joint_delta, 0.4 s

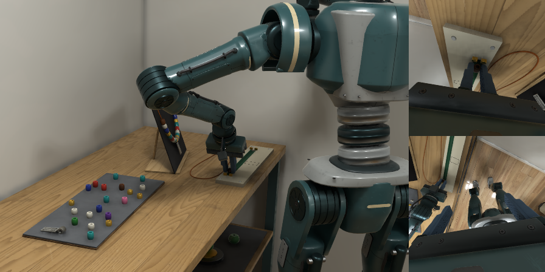R joints 97 4 -73 110 103 -104 108, 284 49 361, 0 0 -100, 0 -100 0, 110. L joints -8 71 -39 128 32 -44 25, 303 252 33, 37 -26 -89, 57 82 -1, 15. Torso joints 495. Base. Camera -1216 732 601, 93 -24 -28, -24 -97 4

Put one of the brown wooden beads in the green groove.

L499490497494488495499511 B500500500
